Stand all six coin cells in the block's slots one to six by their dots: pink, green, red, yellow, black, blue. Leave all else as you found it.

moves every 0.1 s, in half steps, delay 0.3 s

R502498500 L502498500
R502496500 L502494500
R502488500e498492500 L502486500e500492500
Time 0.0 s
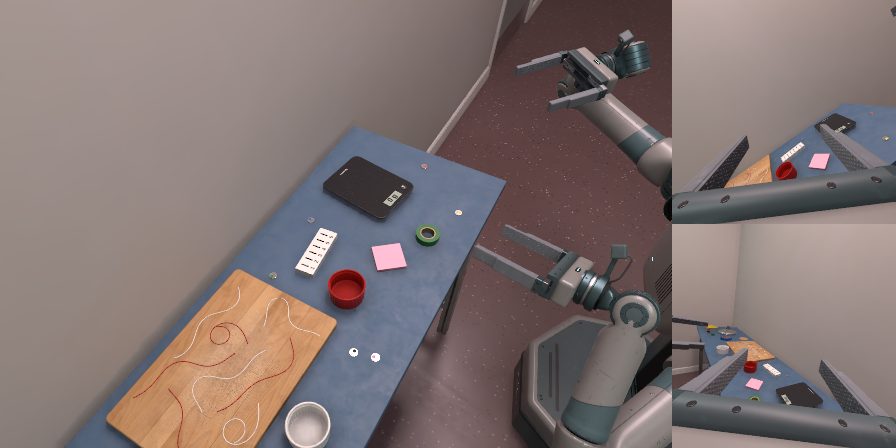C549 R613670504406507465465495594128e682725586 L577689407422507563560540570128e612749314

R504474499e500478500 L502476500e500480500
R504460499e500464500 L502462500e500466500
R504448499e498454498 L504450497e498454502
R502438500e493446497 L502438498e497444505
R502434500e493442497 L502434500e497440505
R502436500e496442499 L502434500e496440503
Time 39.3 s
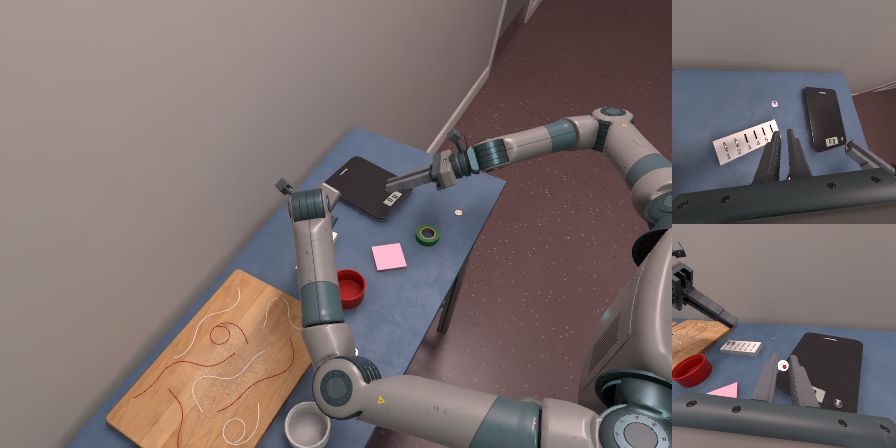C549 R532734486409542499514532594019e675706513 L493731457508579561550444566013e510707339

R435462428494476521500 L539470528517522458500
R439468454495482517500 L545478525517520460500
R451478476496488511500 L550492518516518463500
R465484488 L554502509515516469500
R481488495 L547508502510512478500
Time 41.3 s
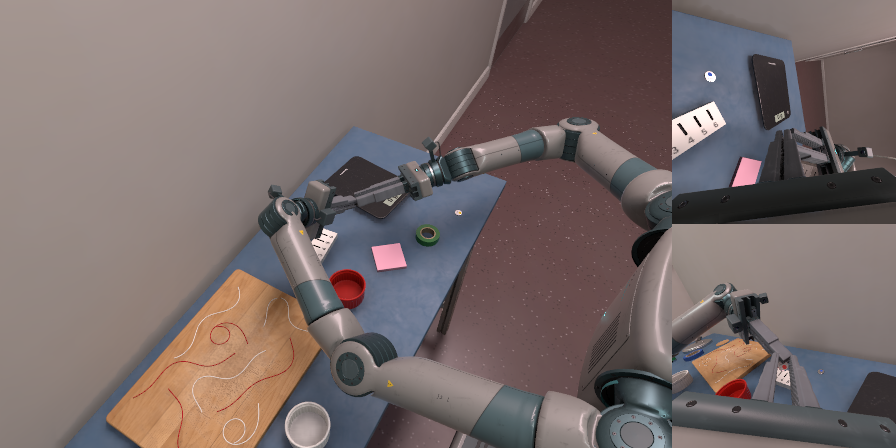C549 R512724465406521474484539591019e656713511 L510726466556551565530414542002e517712352

hold
hold
R502498498
R510500498502502500500 L493494495500500502500
R524506498502502498500 L481490495499498504500
R537510504498508490500 L466486494496494511500
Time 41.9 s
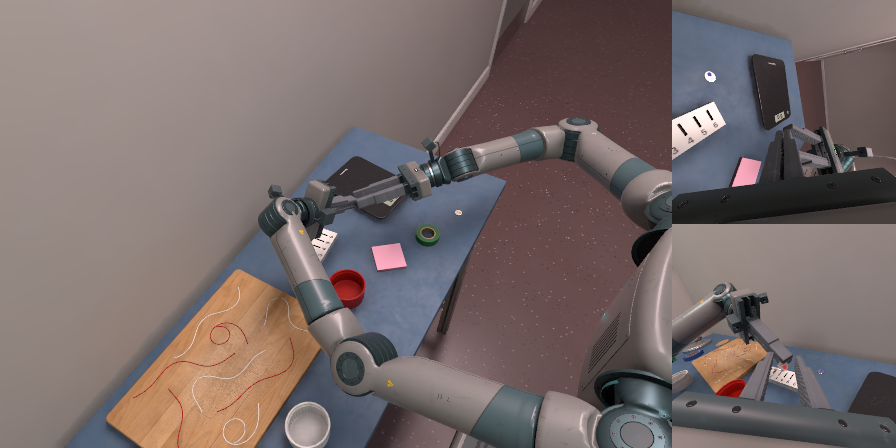C549 R512724465406521474484539591038e656713511 L510726466556551565530414542002e517712352

R546510518495514481500e530482507 L458486493490488522500
R545506537493522471500e522464512 L457492487487482533500
R534498557492526467500 L460502481485480539500
R524494567491528463500 L463512476485478539500
R517490574491528463500 L465520474485478539500
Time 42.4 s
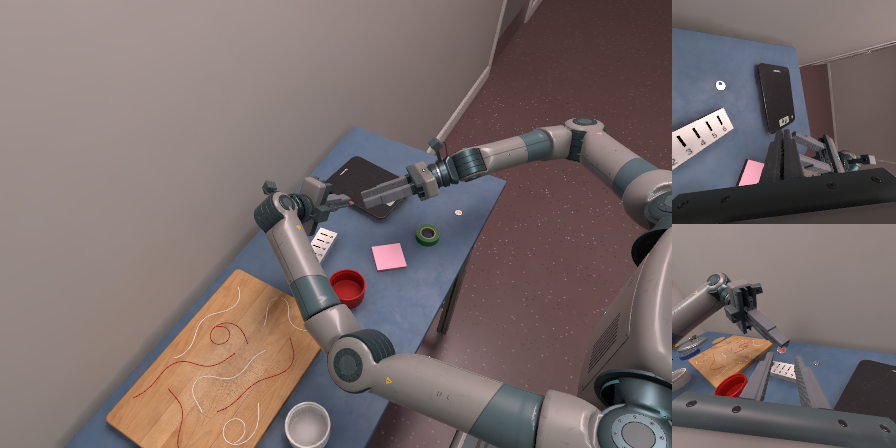C549 R517726467406527479492541591038e660713511 L505725466549557566534418546002e516709352

R516490578493528463500 L469524473485478539500
R518490578493526463500 L471526473485480539500
R517490576491526463500e471452507 L471526471485480539500
R517490572492526465500e467452506 L471526471485480539500
R513492561493524469500 L471524471485478539500
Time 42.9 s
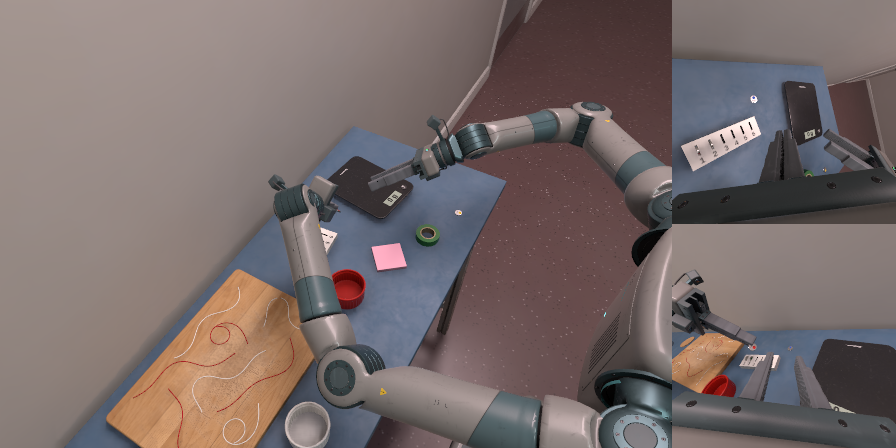C549 R522725482413550495520545587038e660703514 L497729461520575563547436561002e511706344

R510492547496518476500 L471524471483478540500
R507494529497512484500 L471524473483478540500
L473526472483480540500
R503498506 L473526472485480539500
L473524472485480539500
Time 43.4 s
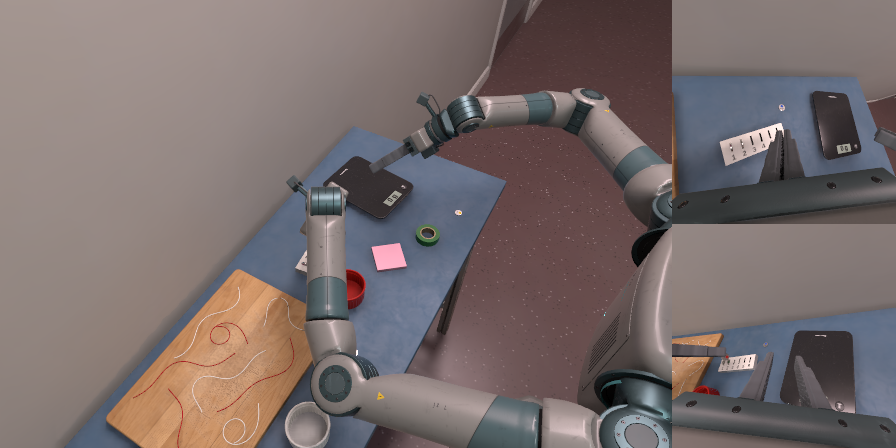C549 R524724496426567504543542580038e655694515 L491734456489583555552458574002e509704338

L473526472485478541500
L475528476485478541500
L482534479485478539500
L489538486485478539500
L496538490485482533500
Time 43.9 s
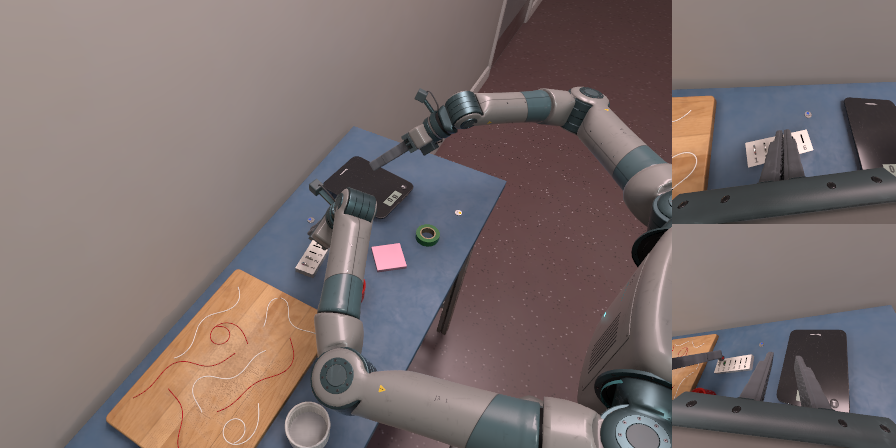C549 R525724497428569505546542579038e654693515 L485740451458581541549481585002e509703339

L499534494
L499524496
R501496496
hold
hold
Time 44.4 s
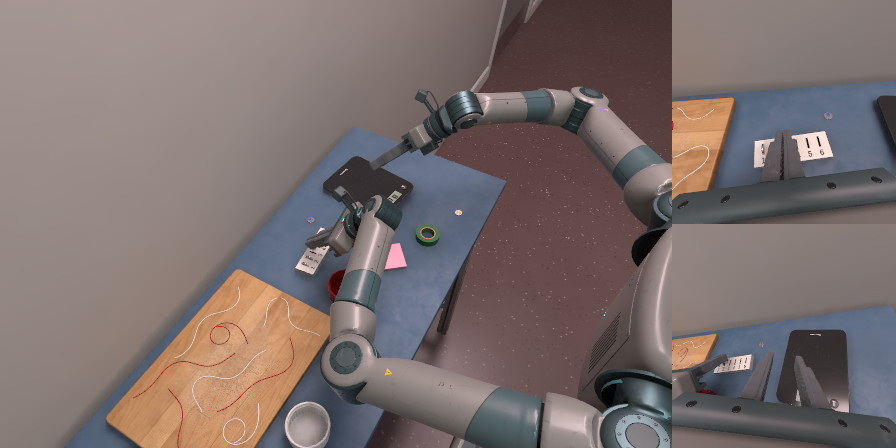C549 R525724497428569505546542579038e654693515 L483748449437572527540500592002e512706346

hold
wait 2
L501502496
L501506496
L501506496
L501506496
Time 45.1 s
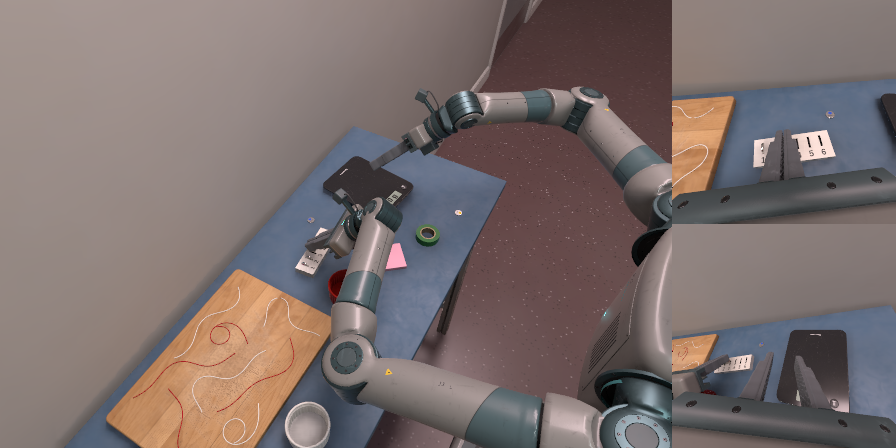C549 R525724497428569505546542579038e654693515 L483749449436572527540500592002e513707346

L502502498
L502502502
hold
L502500500
L501500496
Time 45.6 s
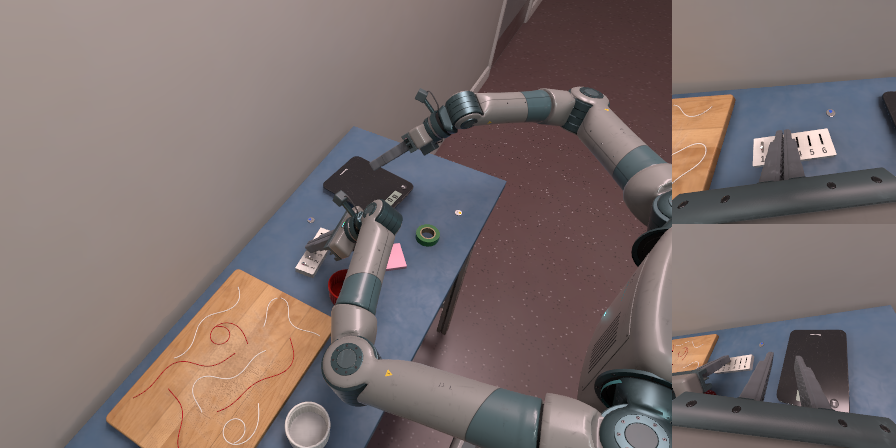C549 R525724497428569505546542579038e654693515 L483751449436572527540500592002e513708346

L501502494
hold
hold
L499500496
hold
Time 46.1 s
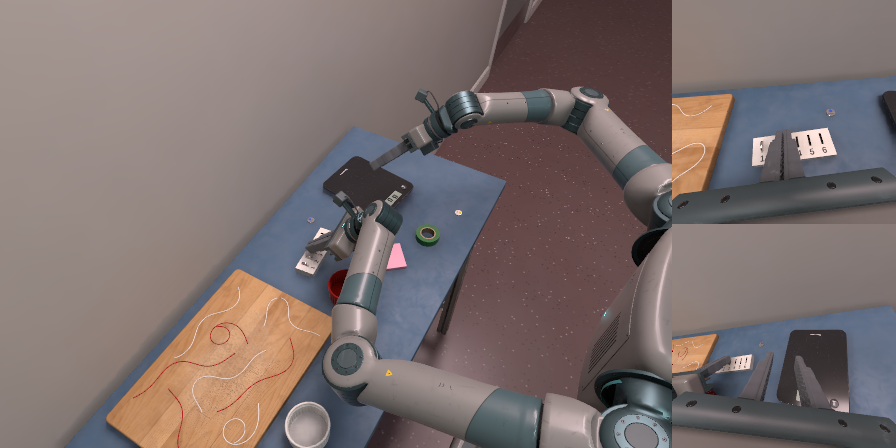C549 R525724497428569505546542579038e654693515 L483752449436572527540500592002e513708346

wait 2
L502500498
L502504498
L502508498
L502508498
hold
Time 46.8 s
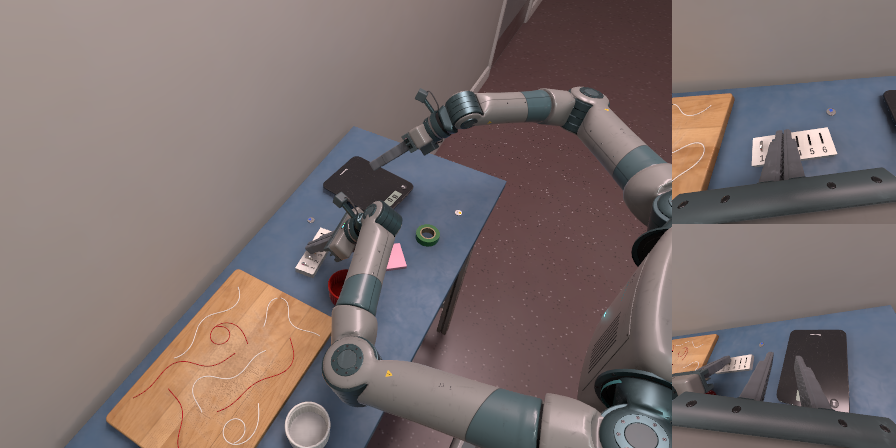C549 R525724497428569505546542579038e654693515 L483752449436572527540500592002e513708346

hold
L502502498500500500500
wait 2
L502502498500500500511
hold
L500500498
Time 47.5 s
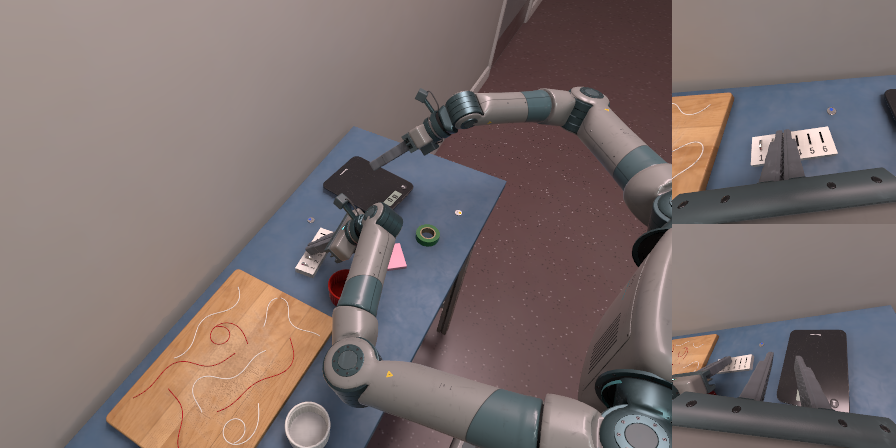C549 R525724497428569505546542579038e654693515 L483753449436572527539500592002e513709346

hold
L500496498
L502482498
L504464499502504500500
L525444504502514500500
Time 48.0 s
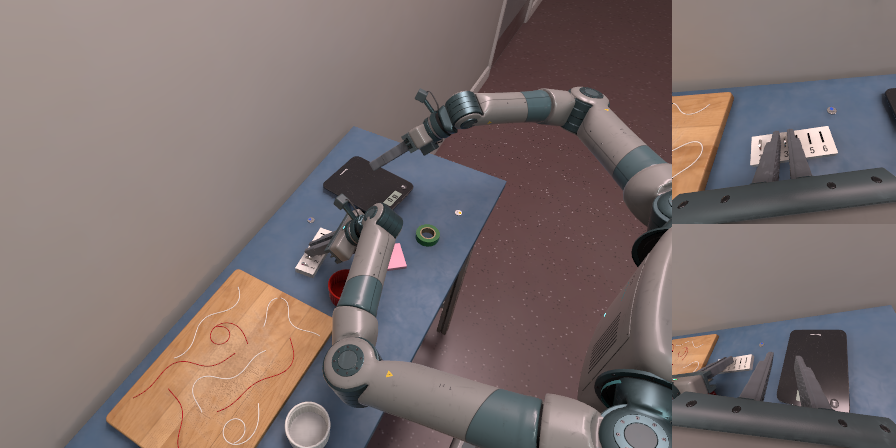C549 R525724497428569505546542579038e654693515 L483753449436572527539500592013e513709346

L549436512502524500500
L579438521500532500500
L600446527500536500500
L615458533500540502500
L624468533502540502500
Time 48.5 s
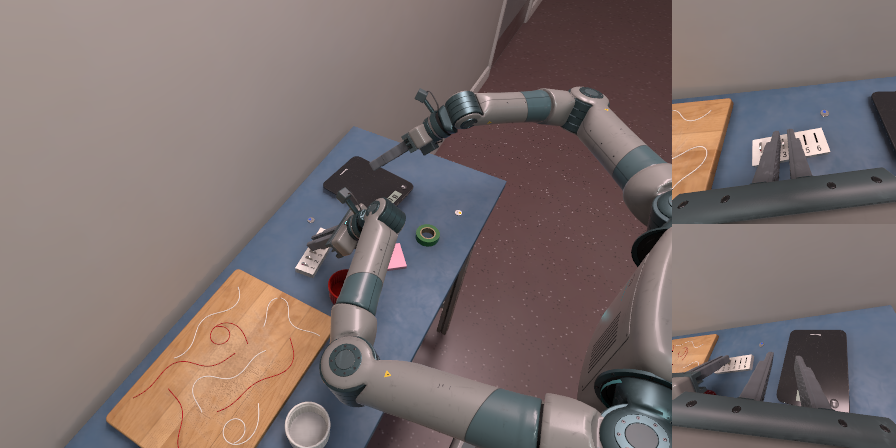C549 R525724497428569505546542579038e654693515 L486746450438572532545500589013e512706345

L626476533502542500500
L628482533502542500500
L628486535502542500500
L630490534502542500500
L630494534502540500500
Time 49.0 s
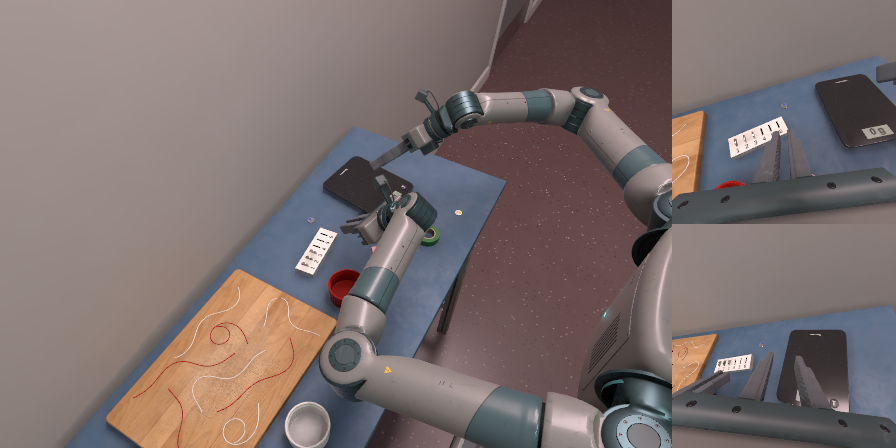C549 R525724497428569505546542579038e654693515 L511738457449571549570500572013e512703347

L630496534502540500500
L632500534502542500500
L630502534502542502500
L629506532502542502500e523504537
L628512533502542502500
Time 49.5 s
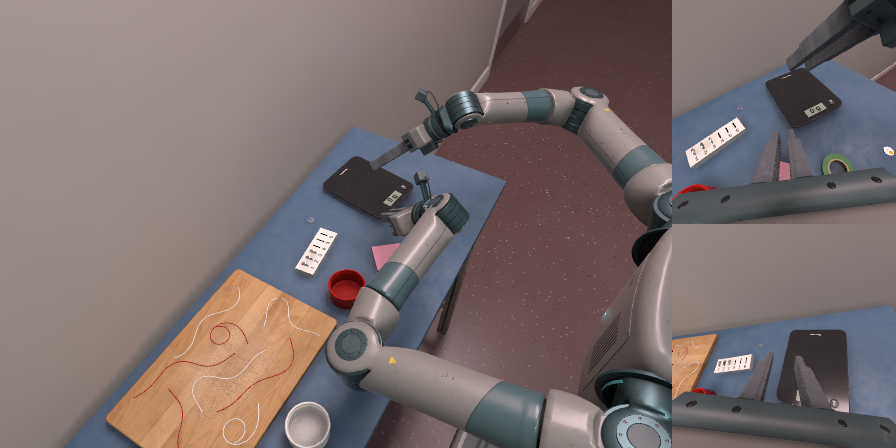C549 R525724497428569505546542579038e654693515 L535736464464570562586499551013e515704352

L628518533500542500500
L625524531500540500500
L619530530502540500500
L606536526502536500500
L582540518502532500500
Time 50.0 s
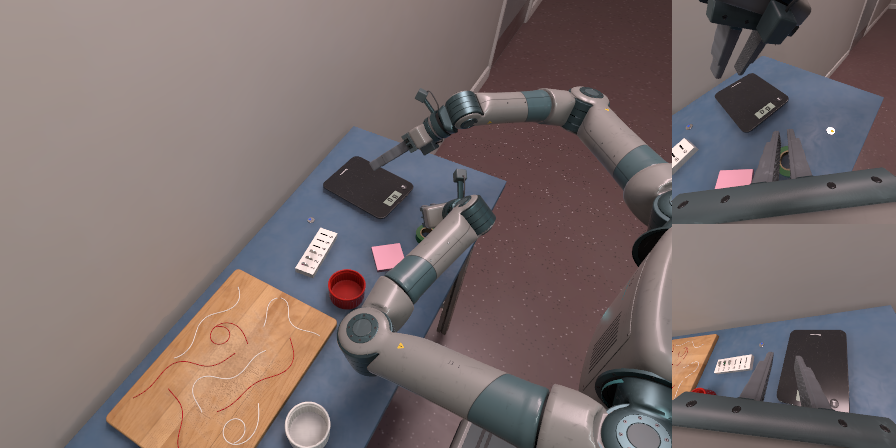C549 R525724497428569505546542579038e654693515 L561738472483569570597500524013e519706360

L559544512502526500500
L531536505e506518499
L514530500
L504516497500504500500
hold
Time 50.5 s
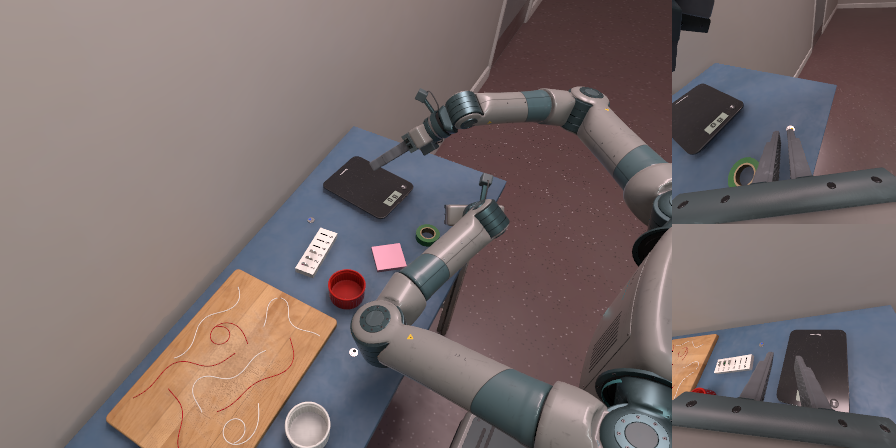C549 R525724497428569505546542579038e654693515 L581746477500569573600500499013e525711366

L502500498
hold
hold
L502498510500500500516
L503500526
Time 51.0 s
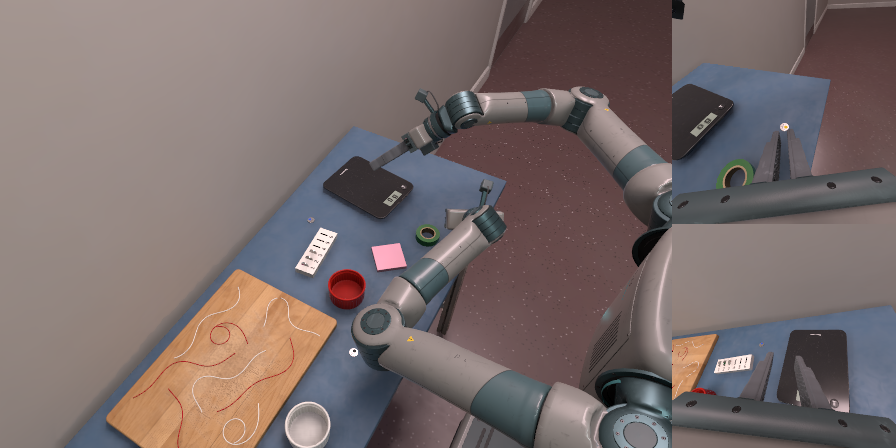C549 R525724497428569505546542579038e654693515 L583750478503569573600500495013e525712365

L504504544
L506512556
L505524552
L505534540
L501536520
L501530508
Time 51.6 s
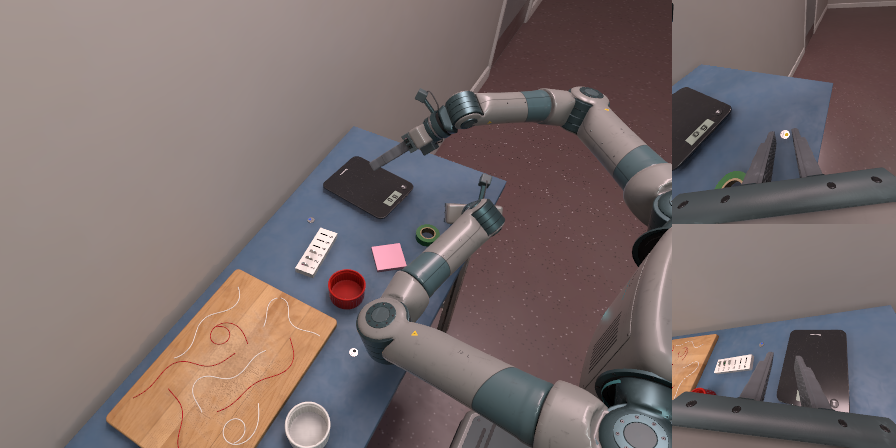C549 R525724497428569505546542579038e654693515 L583751484503569572600500495029e528712369

L500518500
hold
hold
hold
L502502498500500500497
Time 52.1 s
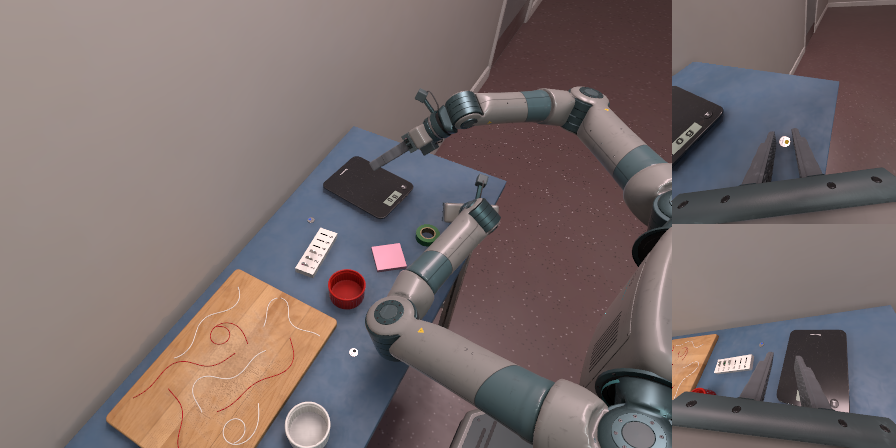C549 R525724497428569505546542579038e654693515 L584758489503569572600500495029e532716372

L502500498
L500500498500500500497
hold
L500500498500500500497
hold
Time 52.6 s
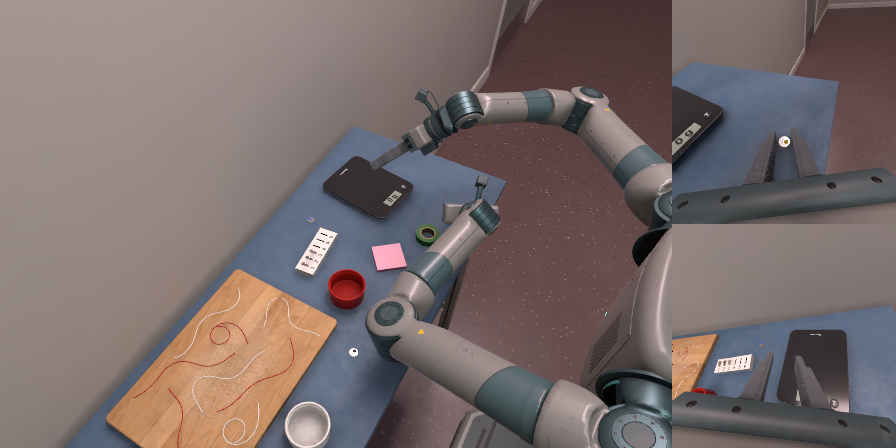C549 R525724497428569505546542579038e654693515 L584758489504568573600500495024e532716371

L500500498500500500497
hold
L500500498500500500497
hold
hold
R493498497489500498474 L500482498500500498496
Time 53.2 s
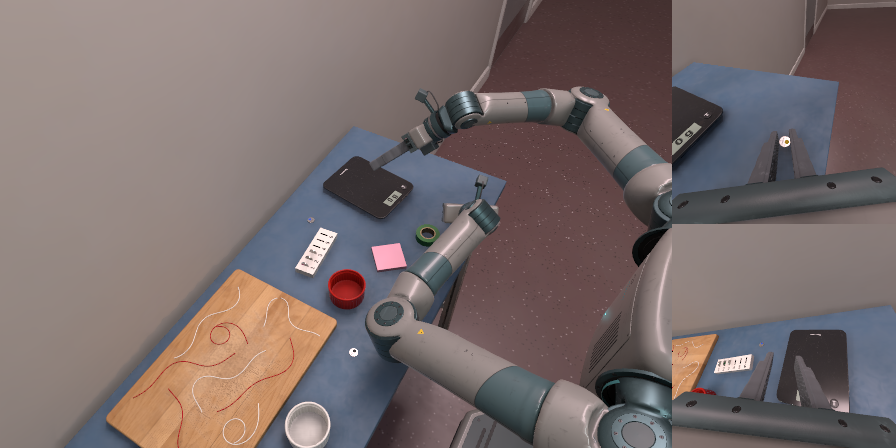C549 R525724497428569505546542579038e654693515 L584758489504568573600500495019e532716371

R489498498479500498500 L495466497503500495500e489482498
R483498497471500497500 L473448495507500491500
R483498497469500497500 L443442490512500486500
R481498497467500496500 L412444483515502479500
R481498497467498496500 L391448480518504477500
R481498497467498496500 L381452480518504475500
R483500495467500498500 L377452481520502474500e444490410
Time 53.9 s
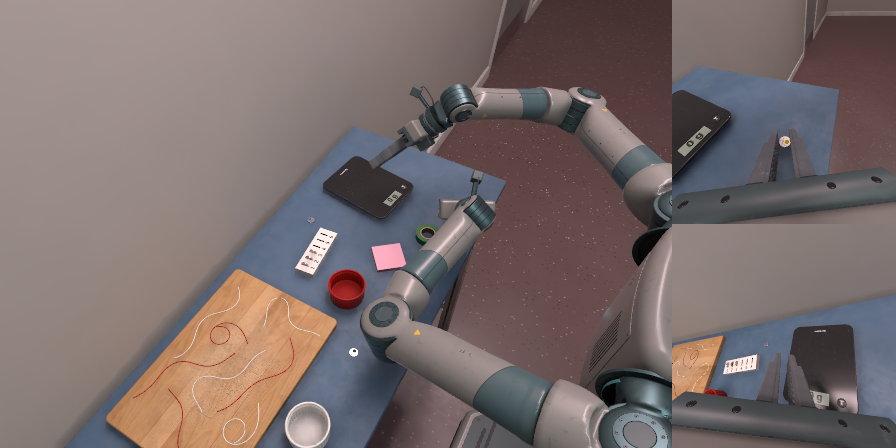C549 R523724497429570496547551572012e652693515 L580752489506566575600496495019e528713368

R483498497467500498500 L375452481520502472500
R483500497467500498500 L375452481520502472500
R483498497467500498500 L373452482520502474500
R483498495467500496500 L373450482520502474500
R485500495467500496500 L373452480520502474500
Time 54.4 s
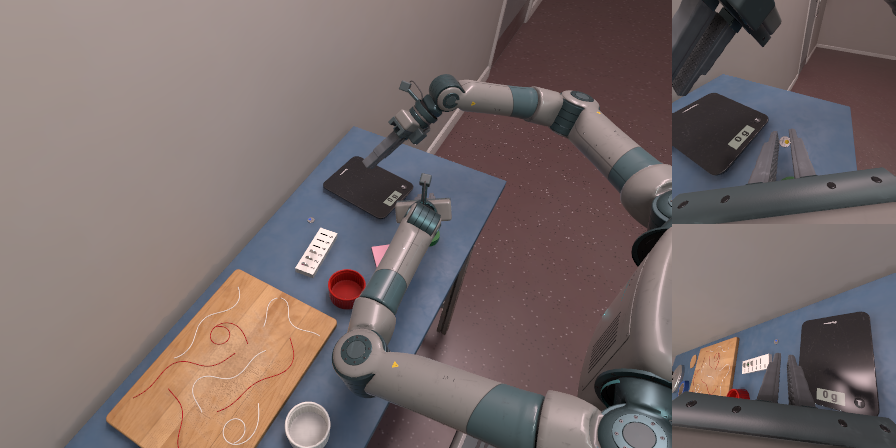C549 R519724497431569479548565558012e648695514 L557742486519555582597479492019e516712350

R484500491467500496500 L375454479520502474500
R486502488467500498500 L382454484518502475500
R491504485467500498500 L391456491518502477500
R495504481467498498500 L421460510515502479500
R498506478469498497500 L452468527513502483500
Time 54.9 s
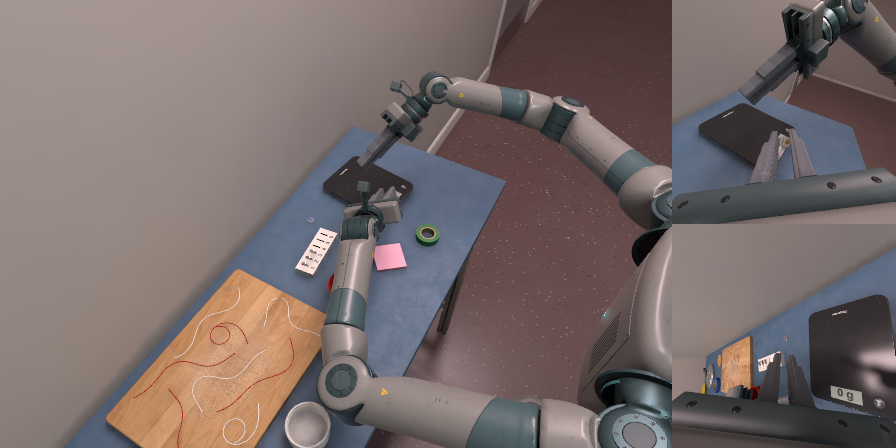C549 R515725497433564462550576541012e643699512 L530733482529539587592462486019e511712338

R500506476475500498500 L480476534508500490500
R499506472484500499500 L493484530
R499504472490500500500 L501490516
R499502474 L501492506
R499502482
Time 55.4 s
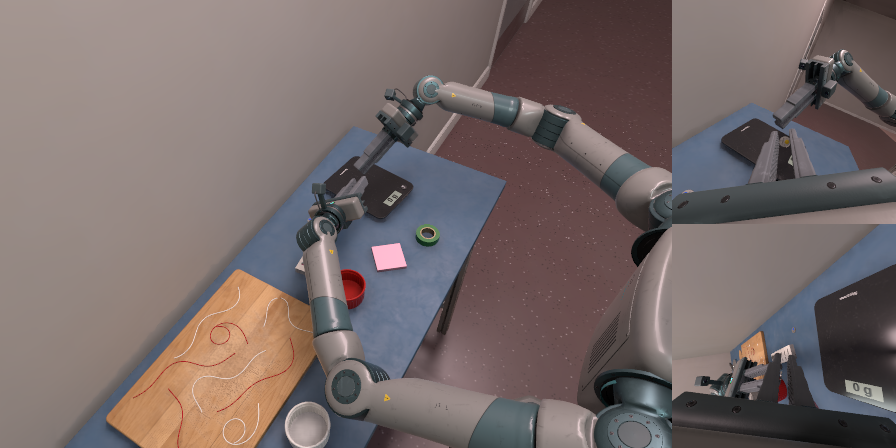C549 R513726494435556448551582524012e640703510 L514726485536526590585452480019e515718343

R500500490
hold
hold
hold
R502498498502500500488
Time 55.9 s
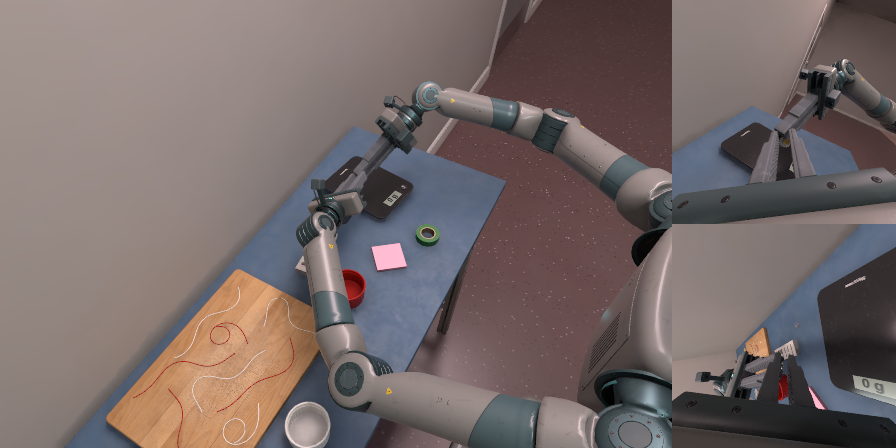C549 R513727489435553446552583520012e640705510 L514725487535525590585451480019e516718345

hold
hold
hold
hold
hold
L501498496500500500519
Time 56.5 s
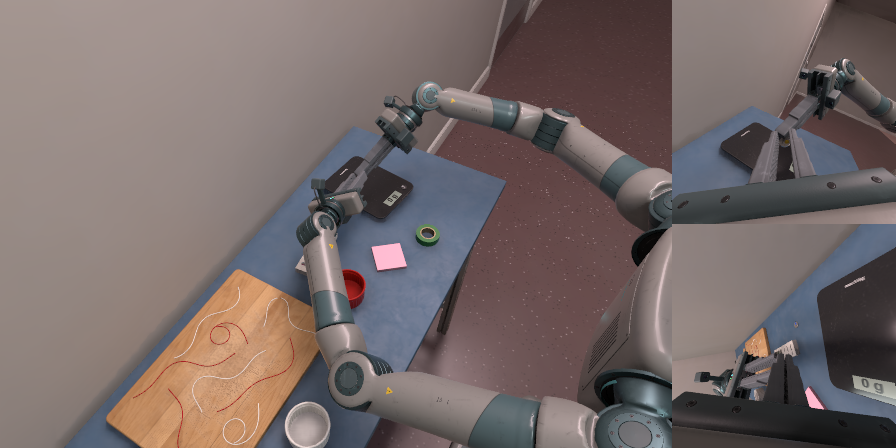C549 R513727490435554446552583520002e640705510 L514725487535525590585452480019e516718345

hold
hold
hold
R501494504 L502500487
R501490520504500499500 L499504474500498500500
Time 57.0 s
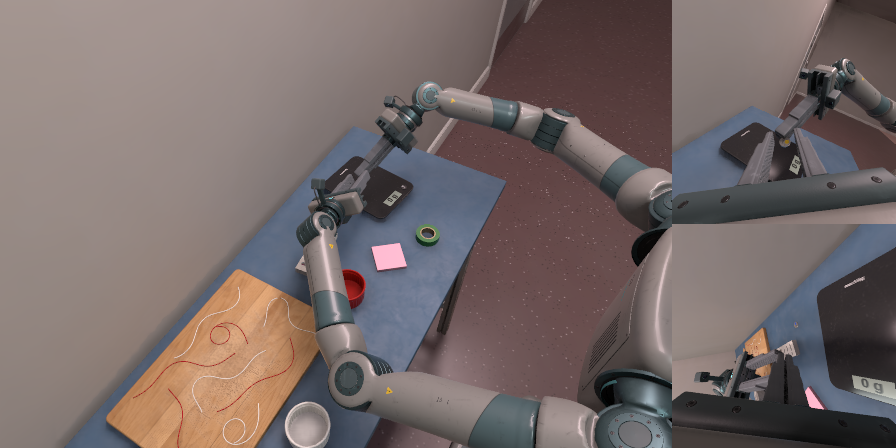C549 R513727490435554446552583521002e640705510 L514725487535525590585451480038e516718345

R496490523514498500500 L497506450496496503500
R484496511529496501500 L497506423491490508500
R471504485541494501500 L497500401486486511500
R463510462547494502500 L498494383484482511500
R460514446551494501500 L498492372482482511500
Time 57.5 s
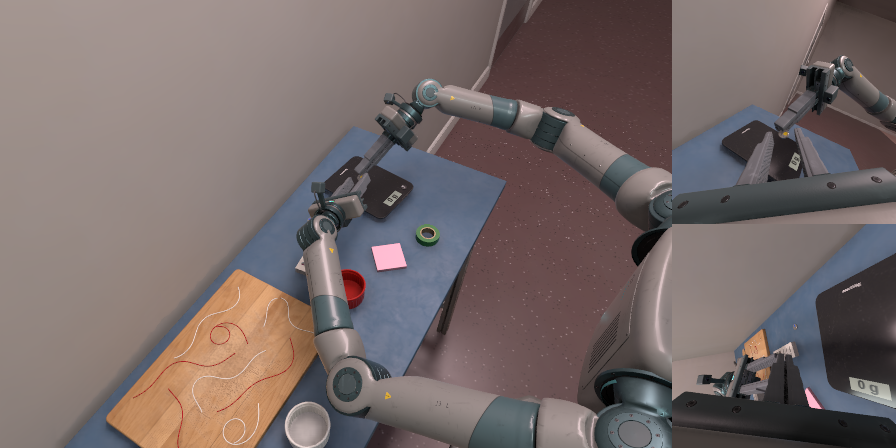C549 R513727492435555447552583522002e639704510 L514726484534526590586452482038e515718341

R459518440551494501500 L499496368480482514500
R458520436551494501500 L499502368478482514500e473436381
R458520436549494502500 L499508368478480514500e484454387
R458520434549494502500 L500514370478480512500e494470394
R458520436549494502500 L498518370480480512500e499474403
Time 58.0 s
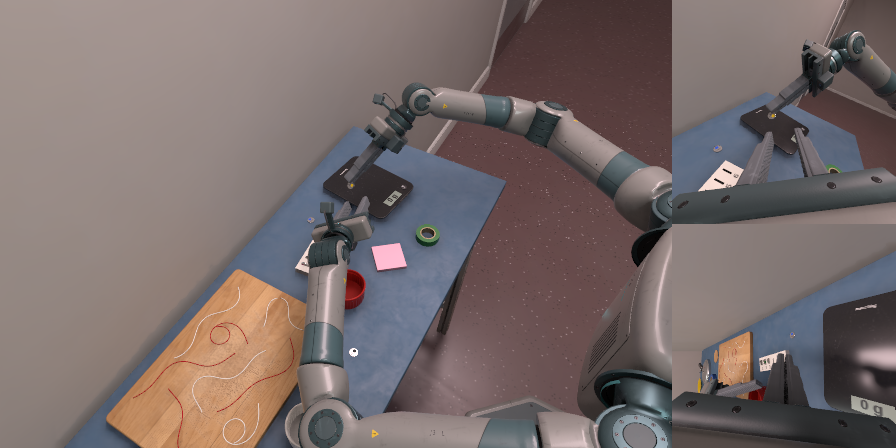C549 R506729486437569464550571549002e632699509 L513726462520538590591458498038e504706316

R458520436549494502500 L498522370478480514500
R458520436549494502500 L498524370478480514500
R460520434549494502500 L498526372478480514500
R458520434551494501500 L498528372478480514500
R460522436551494501500e413488446 L496532375478480514500e516490420
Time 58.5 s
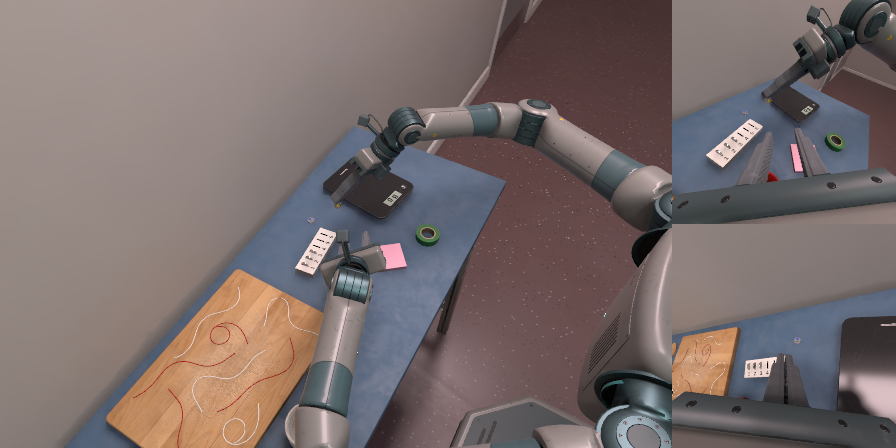C549 R497734473437577487546550573002e621695505 L512729435503552585593468517038e503698293

R460524436549494502500 L496536375478480514500e519490424
R466530445549494502500 L497542377478480514500e522494427
R474542456547494500500 L497548379478480514500e524502431
R485546472537496502500 L498552385478480512500e524504439
R493540485522498500500 L500554394480480512500
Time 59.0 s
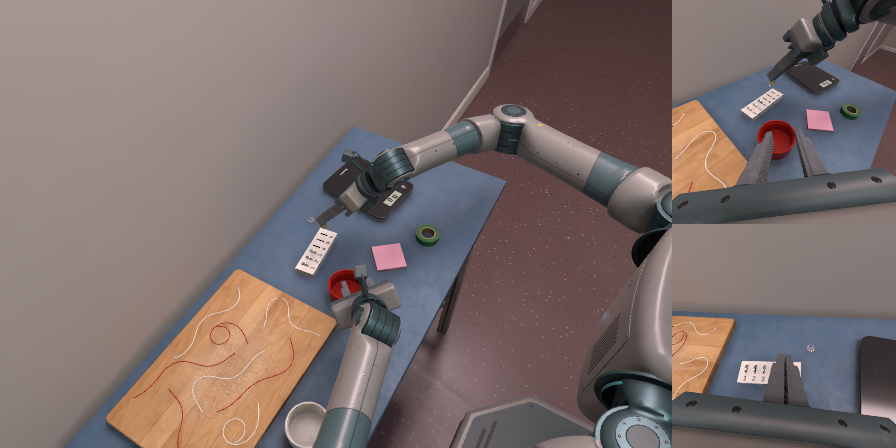C549 R488739460437577511542521588002e604693496 L512735409485564576592481534038e506697275

R499528496 L499554415482482511500
R502514500 L501554439486486511500
L502548463489490508500
L503538481492494503500
L501524492
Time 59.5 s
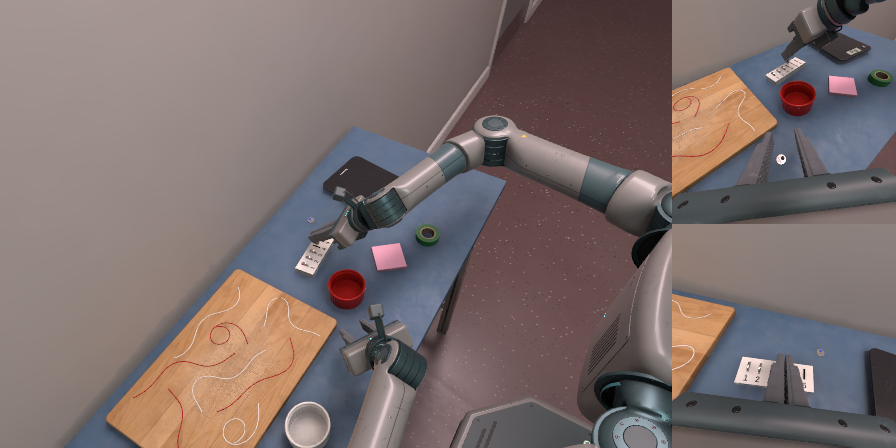C549 R484747454436572527540500592002e595695488 L511746386469571563587494549038e511698261

L502512498
hold
hold
hold
hold
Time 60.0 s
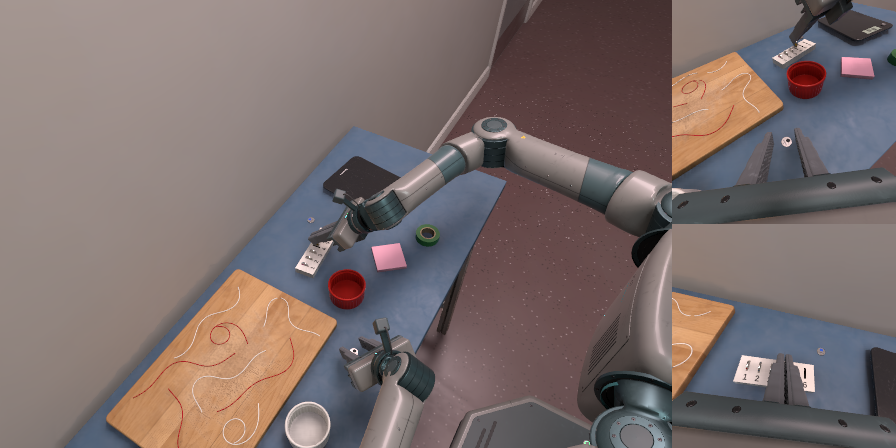C549 R484749454436572527540500592002e595696488 L511753381465573558585500553038e512702260

hold
R504498501 L504498501
R505498503 L505498503
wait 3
L502498502
hold
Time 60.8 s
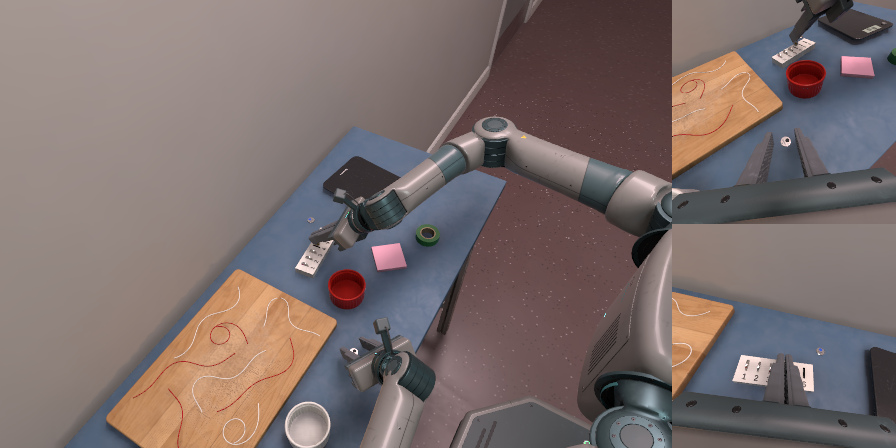C549 R485749454436572527540500592002e595696488 L511753381465574558585500553038e512702261

R502500502 L502498502500500500491
R502502502 L501502504
R502506502 L499508508
R502508502 L499516508
R502508502 L499520508
R502504498 L501520504
R501504496 L502516502e501506504
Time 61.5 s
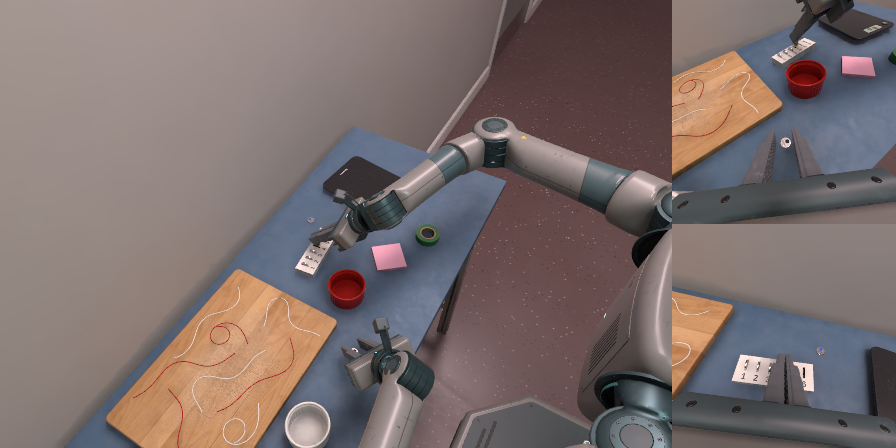C549 R485749454436572527540500592002e595696488 L511754382465574558585500553029e512703261

L502510500e501502504
R501506496 Le501502504
R502506500
R504508501
hold
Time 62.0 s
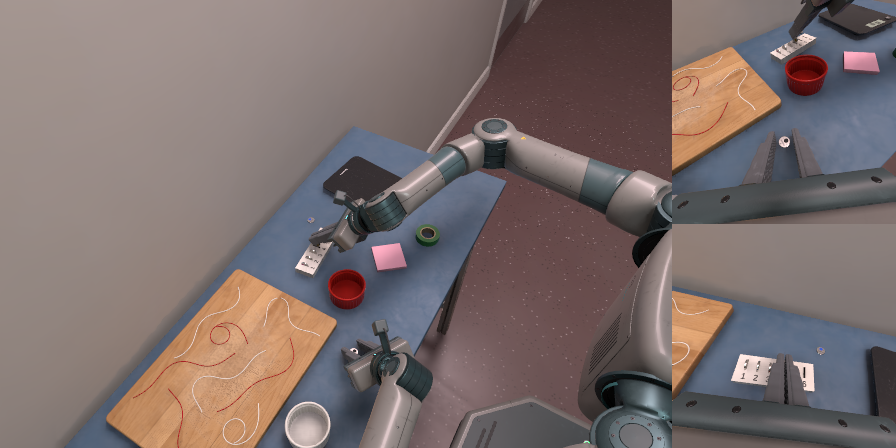C549 R485750454436572528540500592002e595697488 L511758383465574558585500553029e512705262

R502510502
hold
hold
R502502500500500500507 L502500502500500500497
R502496500
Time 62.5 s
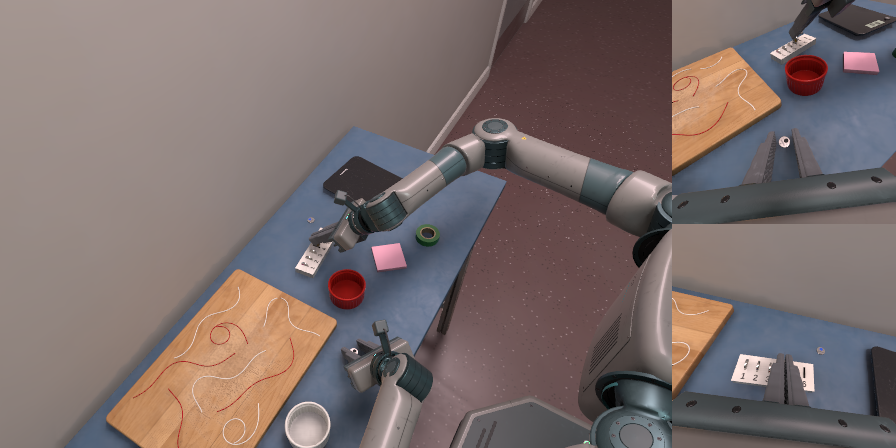C549 R485750454436572527540500592002e595697488 L511758383465573558585500552029e512705262

R502494500 L502500502500500500497
hold
L502500502500500500497
hold
L502500502500500500497
hold
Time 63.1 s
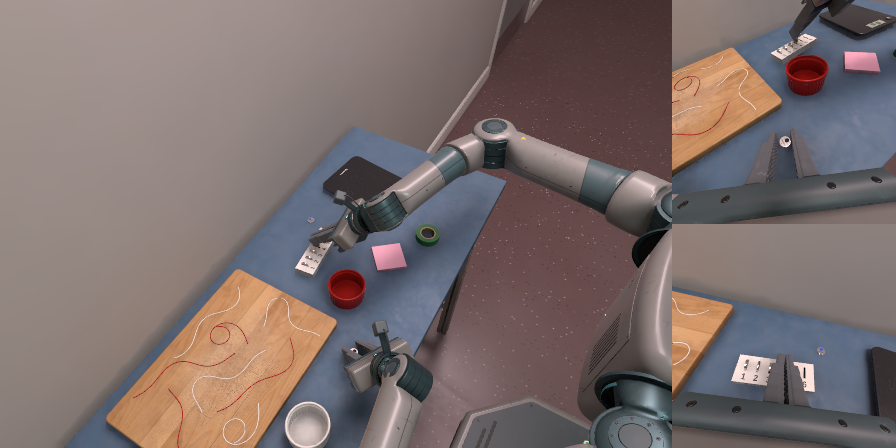C549 R484750454436572528540500592002e595697488 L510758383464573558585500553024e513705262

L502500502500500500497
hold
hold
R502498500500500500490
R502500498
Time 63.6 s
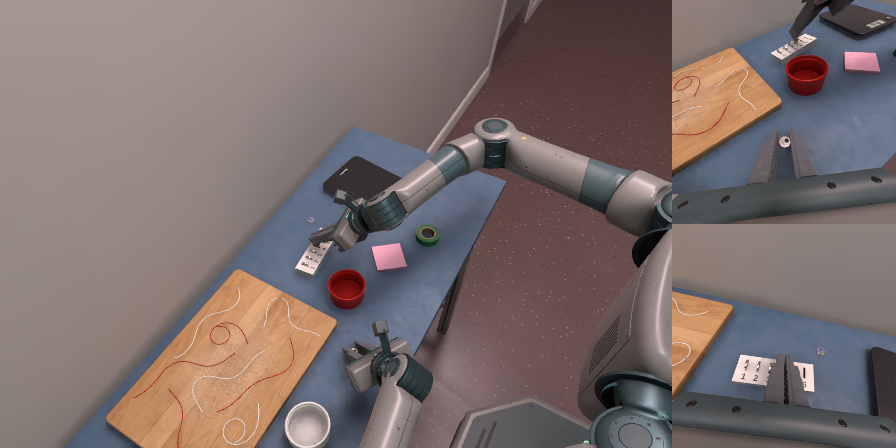C549 R485749454436572527539500592002e595697488 L510758383464573558585500553020e513705262

R501502496
hold
R505502503
R505502507
R506502509
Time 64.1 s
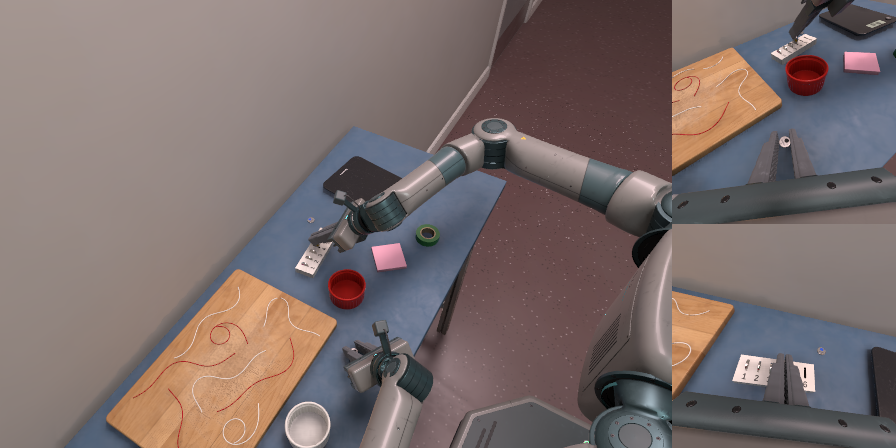C549 R484750454436572527539500592002e595697488 L510758383464573558585500553019e513705262

R505502503
R502502498
R499502492
R499502494
hold
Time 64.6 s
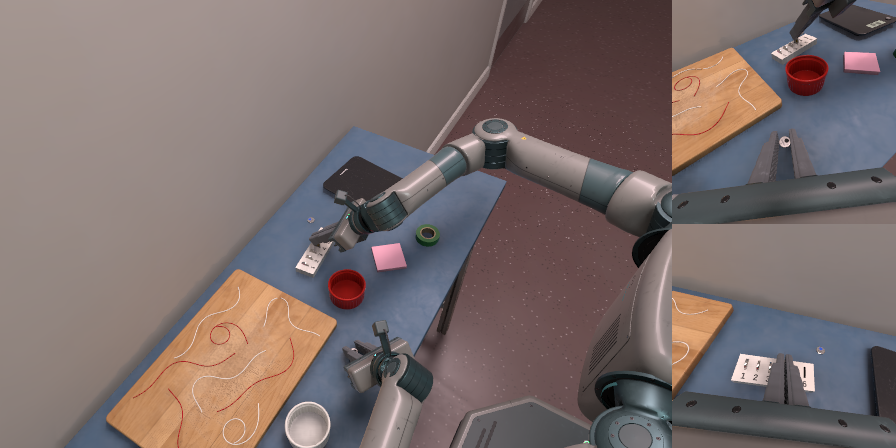C549 R485750454436572527539500592002e596697488 L510758383464573558585500553019e513705262

R502500500
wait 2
R505502503
R505506503
R505508503
R502508502
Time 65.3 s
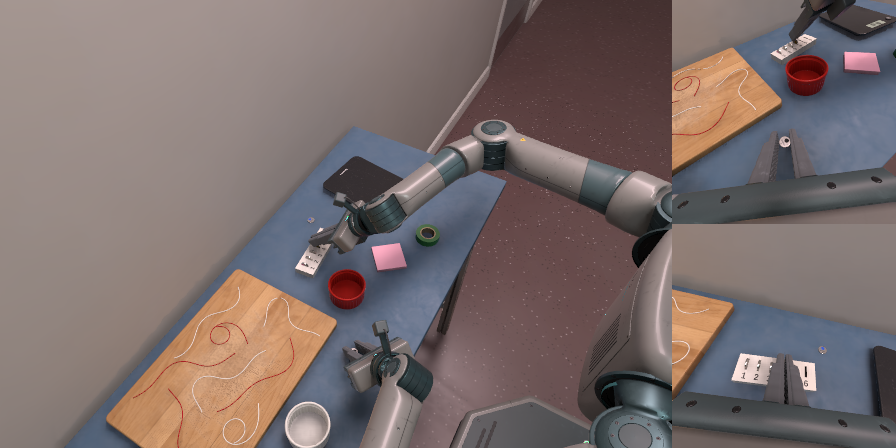C549 R484751454436572528539500592002e595698487 L510758383464573558585500553019e513705262

hold
hold
hold
R502500502500500500511 L502500502498500500496
hold
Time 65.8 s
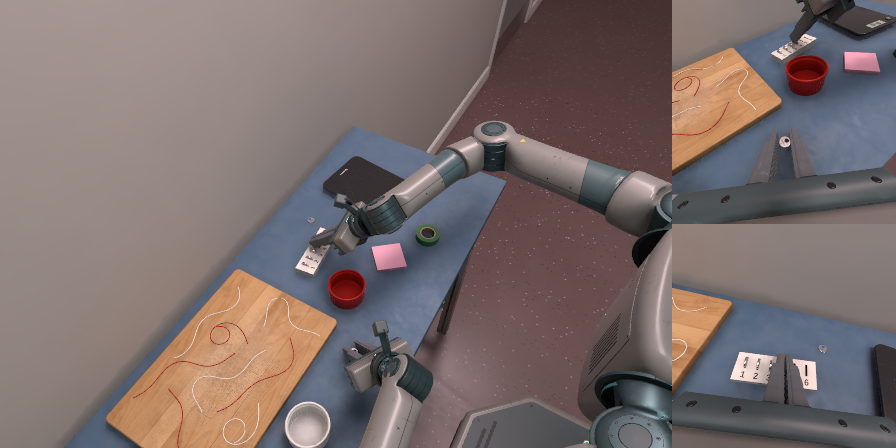C549 R485752454436572528540500592002e595699488 L510758383464573558585500553019e513705262

hold
L502500502500500500500
R502488500498500500500 L502494500
R502472500496498501500 L502484500502500500500
R507452493488496500500 L504468501506504501500
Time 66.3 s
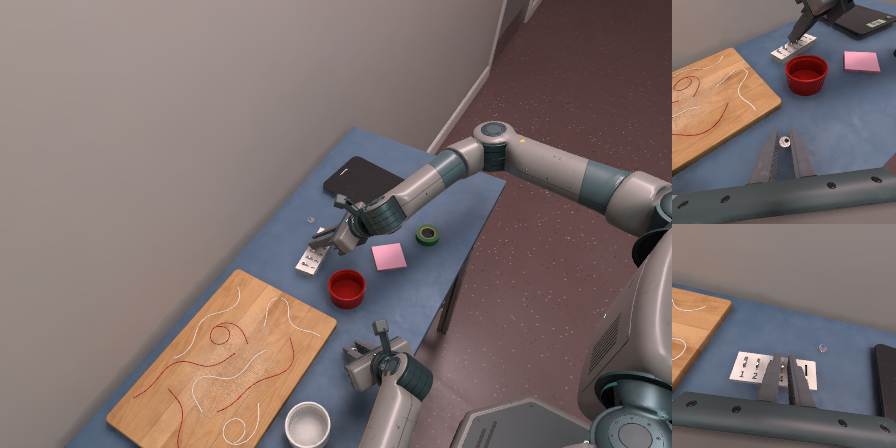C549 R485753454436572528540500592013e595699487 L510758383464574558585500553019e512705262

R517438483476492500500e525470526 L507452505514508502500e507478470
R529434469464490500500e537472536 L512440510520514500500
R541438456456488502500 L518434519527518501500
R547444445452488502500 L523430526531520501500
R552450440452486502500 L524430530531520503500
